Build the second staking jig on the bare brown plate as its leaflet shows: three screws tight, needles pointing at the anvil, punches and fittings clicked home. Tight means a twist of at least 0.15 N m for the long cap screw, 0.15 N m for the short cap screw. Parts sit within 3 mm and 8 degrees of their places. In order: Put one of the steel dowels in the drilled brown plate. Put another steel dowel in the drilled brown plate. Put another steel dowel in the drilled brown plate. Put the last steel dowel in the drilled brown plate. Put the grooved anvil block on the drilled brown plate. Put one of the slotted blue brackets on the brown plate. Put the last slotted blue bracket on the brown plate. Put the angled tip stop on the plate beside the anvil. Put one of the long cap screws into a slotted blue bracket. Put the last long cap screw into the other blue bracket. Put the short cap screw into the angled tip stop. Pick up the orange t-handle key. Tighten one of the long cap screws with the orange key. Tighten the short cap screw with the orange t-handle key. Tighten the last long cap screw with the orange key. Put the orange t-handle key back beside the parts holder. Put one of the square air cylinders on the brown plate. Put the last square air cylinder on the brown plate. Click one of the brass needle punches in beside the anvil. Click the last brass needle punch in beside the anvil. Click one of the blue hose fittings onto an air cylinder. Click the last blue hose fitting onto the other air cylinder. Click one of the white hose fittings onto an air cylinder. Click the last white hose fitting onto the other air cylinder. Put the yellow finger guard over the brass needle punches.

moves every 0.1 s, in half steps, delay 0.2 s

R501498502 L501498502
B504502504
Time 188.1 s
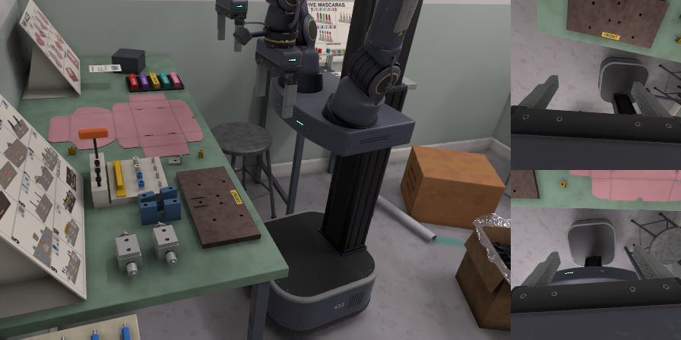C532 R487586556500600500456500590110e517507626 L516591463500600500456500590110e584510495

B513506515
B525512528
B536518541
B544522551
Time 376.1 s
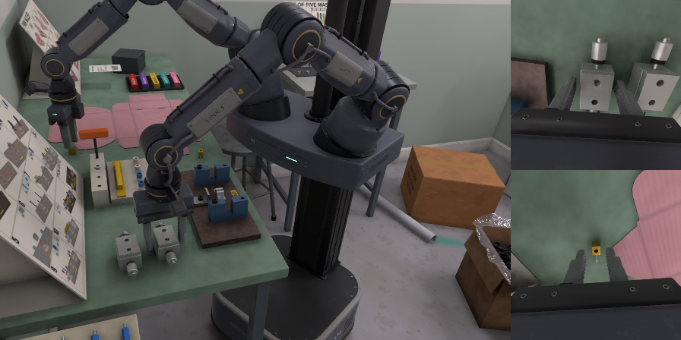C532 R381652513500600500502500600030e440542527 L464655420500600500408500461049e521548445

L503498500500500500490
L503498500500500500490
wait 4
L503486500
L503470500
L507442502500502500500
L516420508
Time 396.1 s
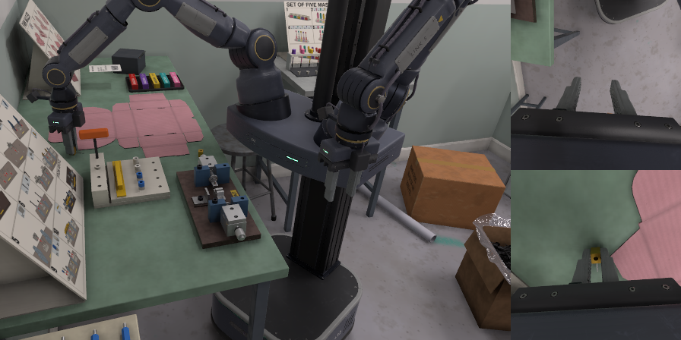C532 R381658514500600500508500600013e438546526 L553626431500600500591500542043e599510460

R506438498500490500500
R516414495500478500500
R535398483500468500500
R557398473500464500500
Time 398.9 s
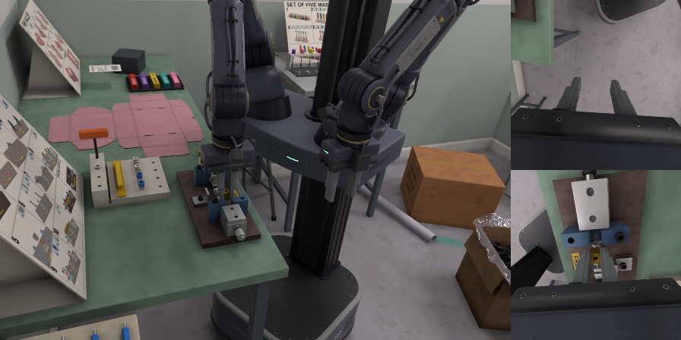C532 R493645453501600500406501467013e486525502 L553626431500600500591500542043e599510460

hold
hold
hold
hold
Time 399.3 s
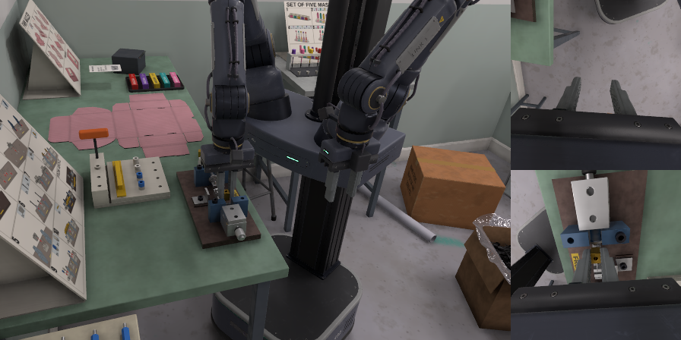C532 R493645453500600500406500466013e486526501 L553626431500600500591500542043e599510460

R498498504
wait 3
R500506503
R498512504498498501500
R498514504
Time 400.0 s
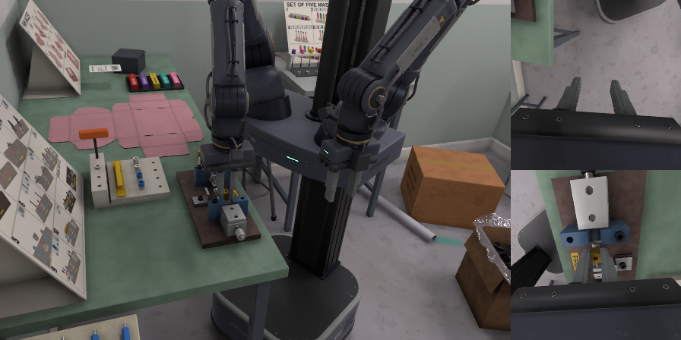C532 R493645453500600500406501466013e486525502 L553626431500600500591500542043e599510460

R500514503
R500514503
R500514503
R500508503
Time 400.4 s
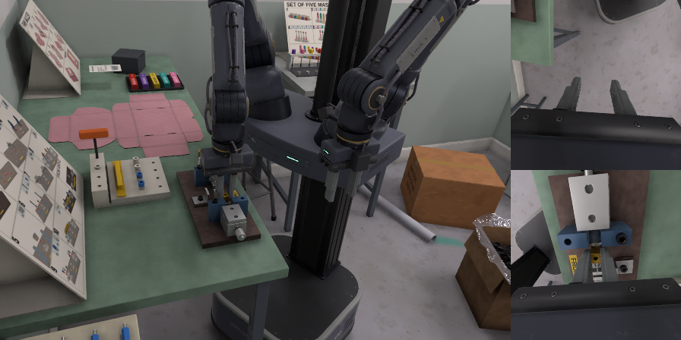C532 R493648453500600500406500466013e486527500 L553626431500600500591500542043e599510460

hold
hold
R500502503
R500500503500500500515
R500500503500500500510
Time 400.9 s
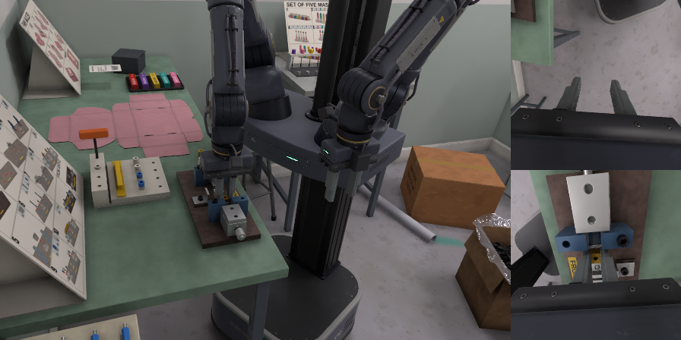C532 R493650453500600499406500466013e486528499 L553626431500600500591500542043e599510460

hold
hold
R500496503
R500478503
R500460503
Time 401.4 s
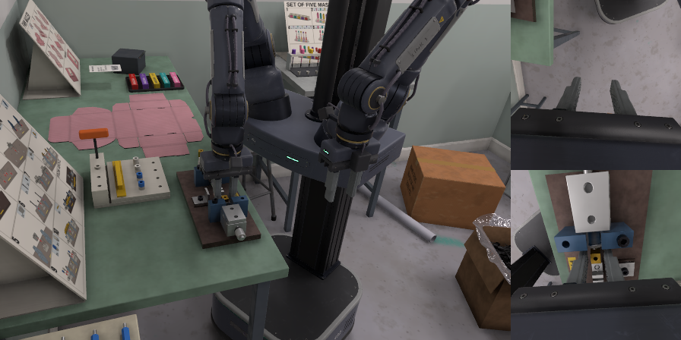C532 R493650453500600499406500466023e486528499 L553626431500600500591500542043e599510460

R501448502
R501446502
R501452502
R500464503
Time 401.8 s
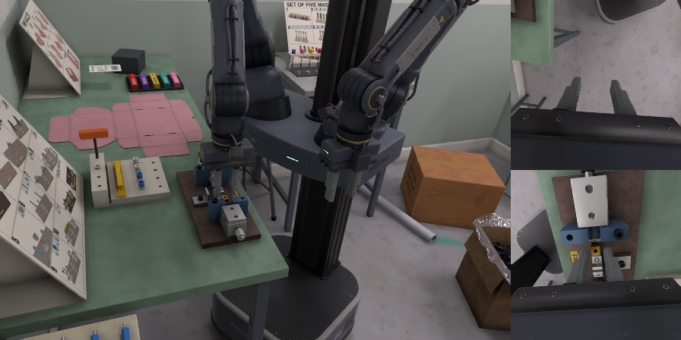C532 R493643453500600499406500466023e486524504 L553626431500600500591500542043e599510460

R500480503
hold
hold
hold
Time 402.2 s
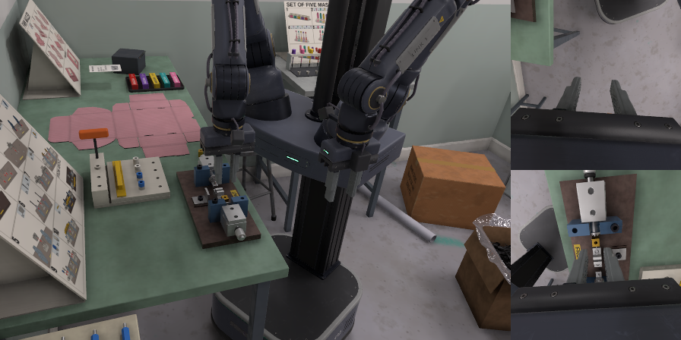C532 R493635453500600499406500466023e486520508 L553626431500600500591500542043e599510460

hold
B497502500
B489506500
B482510500
B483510500
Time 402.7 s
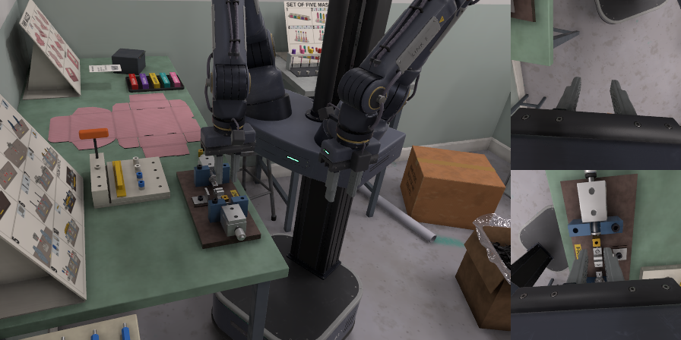C532 R493635453500600500406500466023e486520508 L554626431500600500591500542043e600510460

R501498502
hold
hold
hold
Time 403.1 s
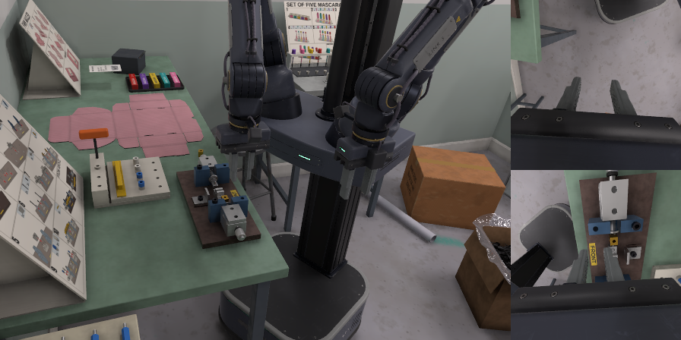C532 R501634456500600499406499466023e493520511 L562626434500600500591501543043e606510462

hold
hold
hold
hold
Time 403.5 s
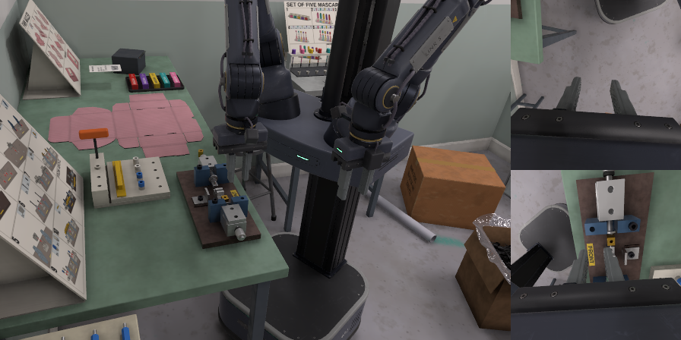C532 R500635455500600499406500466023e492520510 L560626433500600500591500542043e606510462

R490502529500502500506
R476506557500506500500
R465508581500508500500
R457510598500510500500
R455510607500514500500
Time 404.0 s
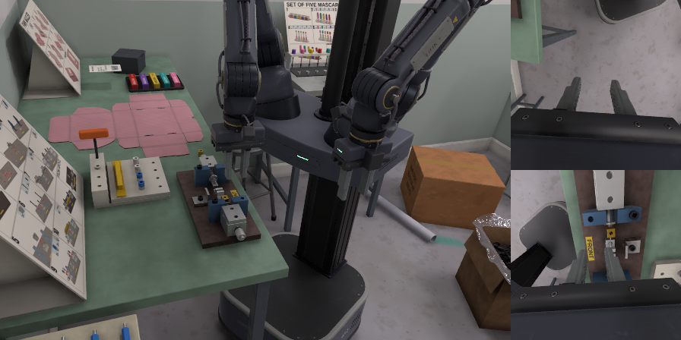C532 R497636461500600500405500468029e491519514 L560626433500600500591500542043e606510462

R455512607500514500500
R454512606500514500500
R454512606500516500500
R455512607501516502500
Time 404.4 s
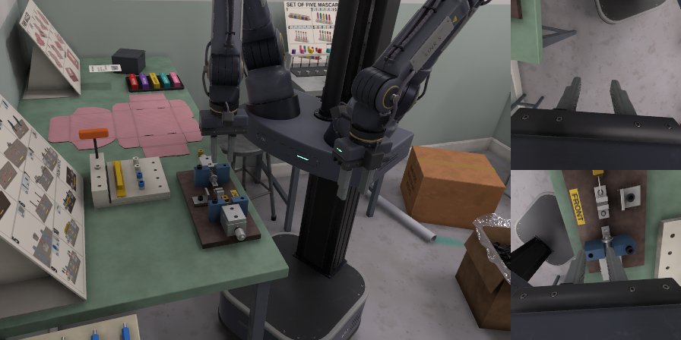C532 R488638483500600499403500476029e486513526 L560626433500600500591500542043e606510462

R455514607503514500500
R458522602502512499500
R460534595500512500500
R474540564501508502500
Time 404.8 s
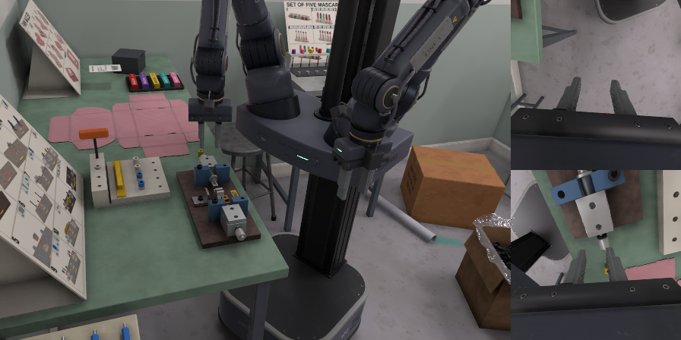C532 R478641506500600500401500488029e481511538 L560626434500600500591500542043e606510462

R486542537501506502500
R496530514
R500512503
hold
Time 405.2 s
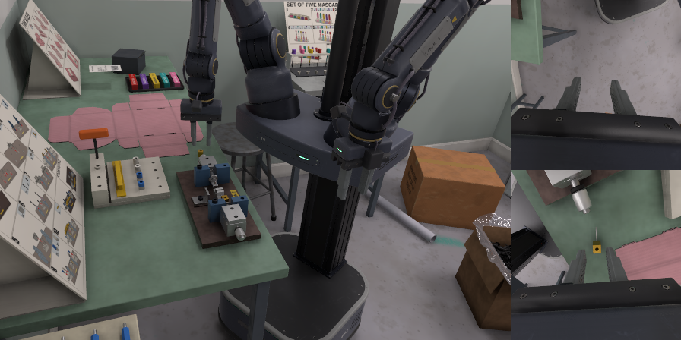C532 R471650521500600500400500495029e475514536 L560626434500600500591500542043e606510462

hold
hold
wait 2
R500500500
hold
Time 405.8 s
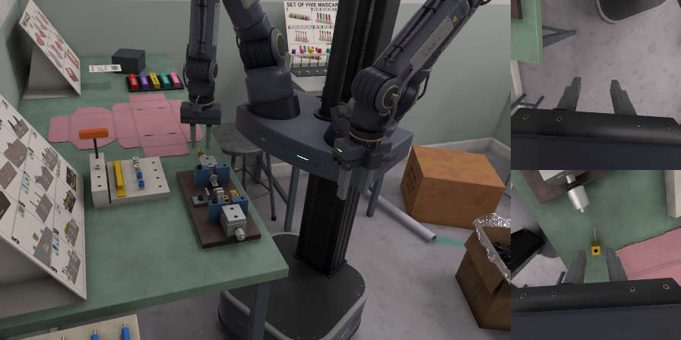C532 R471652521500600500400500495029e474516533 L560626434500600500591500542043e606510462

R501500502
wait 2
R501514502500504500500
R501528502500508500500
R501528502
R501518502
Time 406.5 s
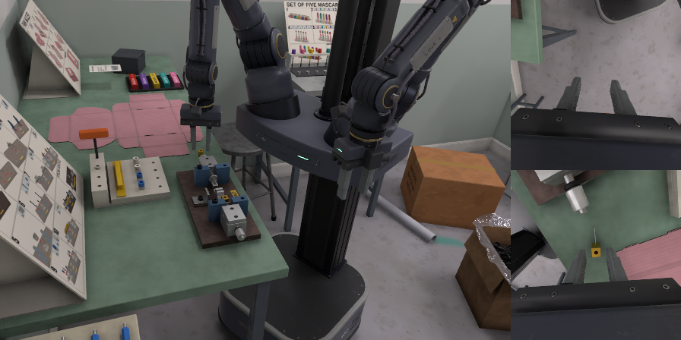C532 R471654521500600500400500497029e474517531 L560626434500600500591500542043e606510462

R501510502
hold
hold
R501498502500500500471
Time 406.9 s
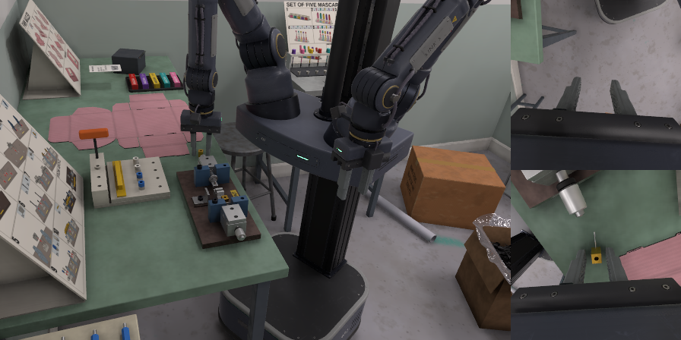C532 R471658521500600500400500498029e472521524 L560626434500600500591500542043e606510462

hold
hold
hold
hold
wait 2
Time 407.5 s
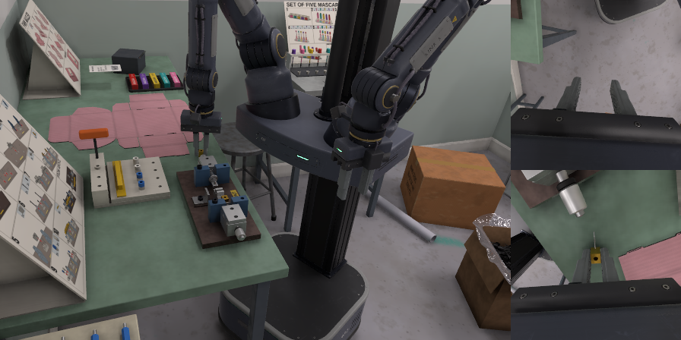C532 R471658521500600500400500498014e472521524 L560626434500600500591500542043e606510462

hold
R500486500
R500470500
R503448498500496500500
R506428488500492500500
R513420462500488500500
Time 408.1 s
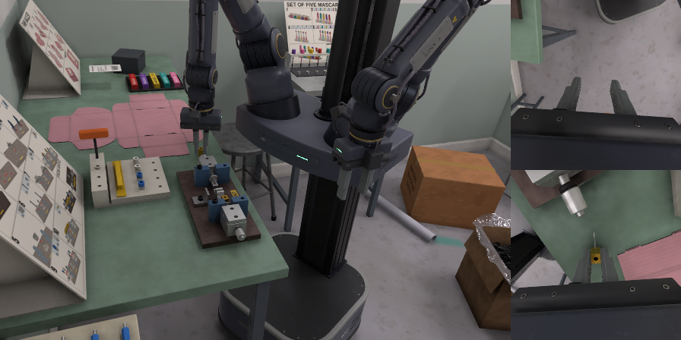C532 R471655521500600500400500498013e473518528 L560626433500600500591500542043e606510462

R520426435500484500500
R526444410500482500500
R530470400500482500500
R532490396502482499500
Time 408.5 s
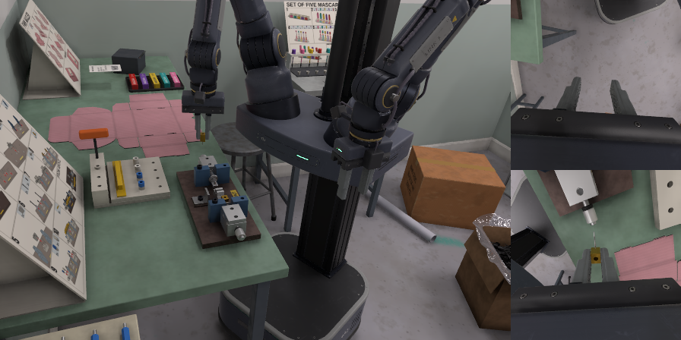C532 R474638512500600500401500489013e481509546 L560626434500600500591500543043e606510462

R532502393499482498500
R532518396497482500500
R531532407497484500500
R519542437499488498500
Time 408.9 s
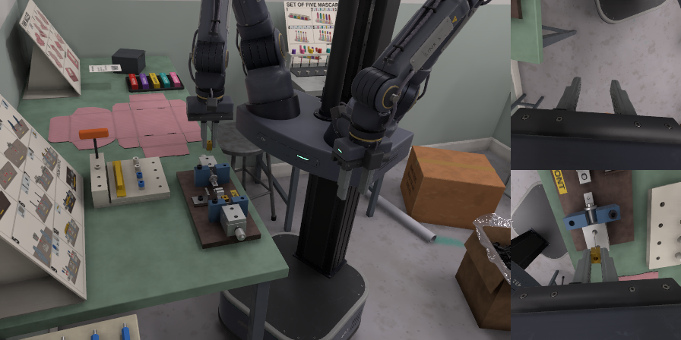C532 R480635489500600501403500476013e483512534 L560626433500600500591500542043e606510462

R508544468500492500500
R503530490
R500512500
R500502503497500500500
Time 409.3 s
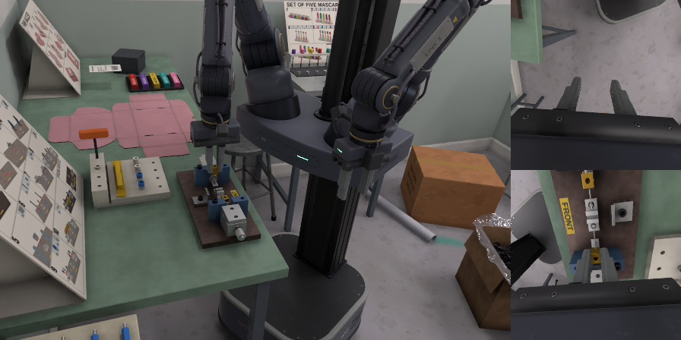C532 R485642475500600501406501467013e483519517 L560626433500600500591500542043e606510462

hold
hold
hold
R501504504
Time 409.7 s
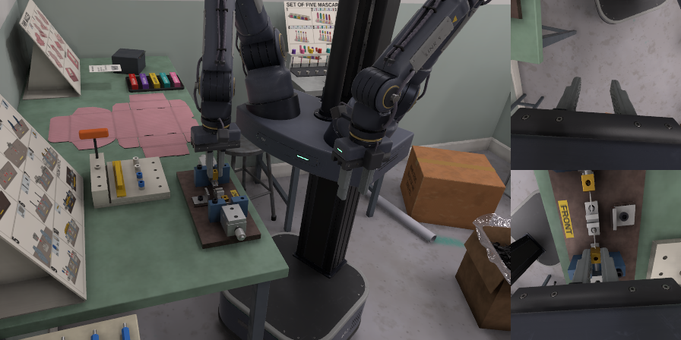C532 R485645474500600500406500466013e483520516 L560626433500600500591500542043e606510462

R501510504501498502500
R501514504
R501514502
R500516503
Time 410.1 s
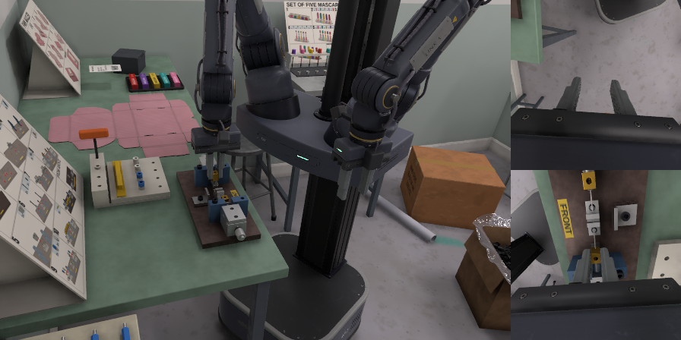C532 R485647475500600501406500465013e483521515 L560626433500600500591500542043e606510462

R500516503
hold
hold
hold
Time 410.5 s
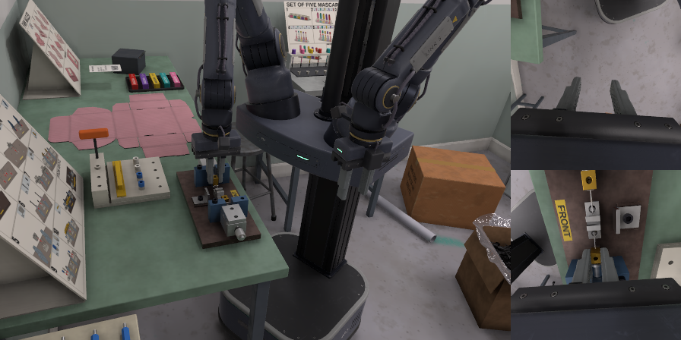C532 R485650474500600501406500465013e483522512 L560626433500600500591500542043e606510462

R500500503500500500515
R500500503500500500510
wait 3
R500498503
hold
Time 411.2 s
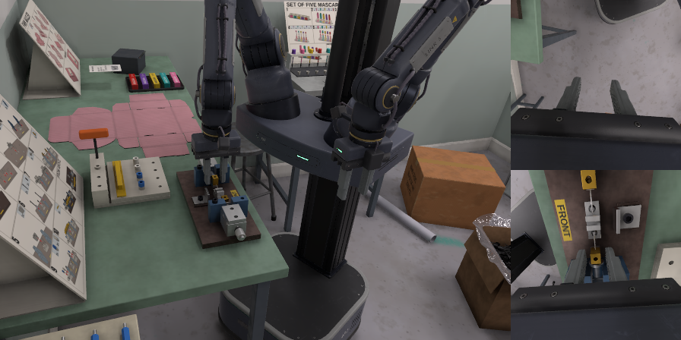C532 R485650475500600501406500466028e483523512 L560626433500600500591500542043e606510462

hold
R501494502
R501478502
R501462502
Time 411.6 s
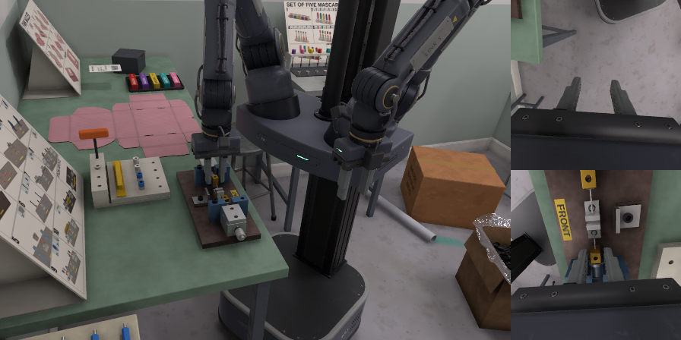C532 R485650475500600501406500466023e483522512 L560626433500600500591500542043e606510462

R500450503
R501446502
R501454502
R500464500
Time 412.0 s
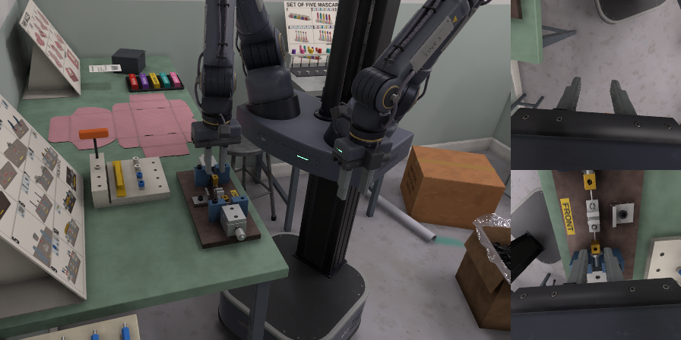C532 R485641475500600500406500466023e483519518 L560626433500600500591500542043e606510462

R500480500
R501492502
R500498503
hold
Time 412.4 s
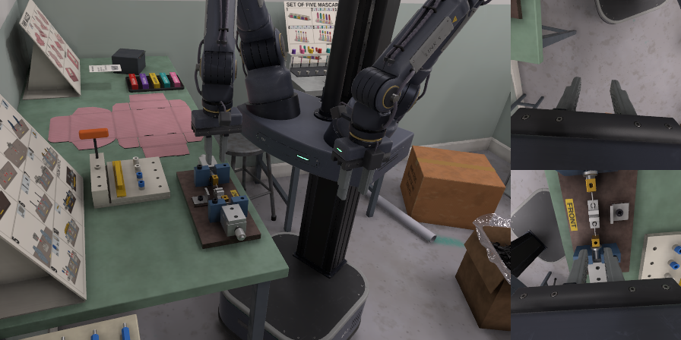C532 R485635474500600501406500465023e484515524 L560626433500600500591500542043e606510462

hold
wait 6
R476504499500500500507 L510498513500498500500
R448508495 L520496522500496500500
R420512492 L521496524500496500500
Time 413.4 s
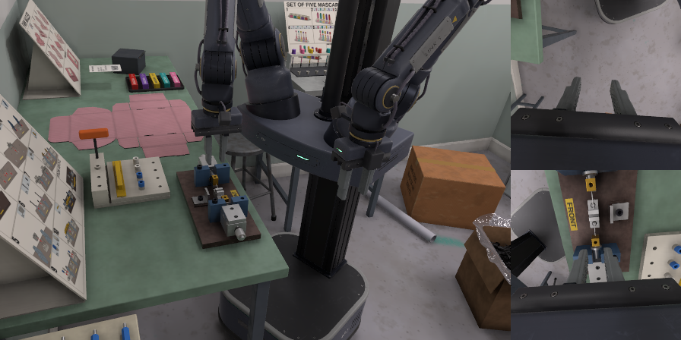C532 R485635474500600501406500465023e484515524 L560626433500600500591500542043e606510462

R402514489 L518500519500496500500
R394518489 L510500513
R392518489
R394520489
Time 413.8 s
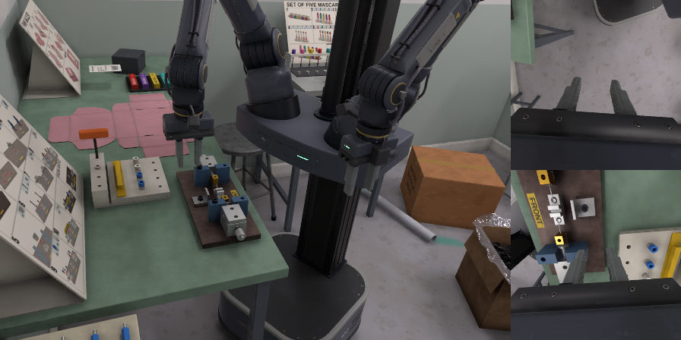C532 R469637472500600501406500465030e476519523 L564626438500600500589500545043e608509467

R403522490
R430526492497502500500
R458528495
R483520498498500501500
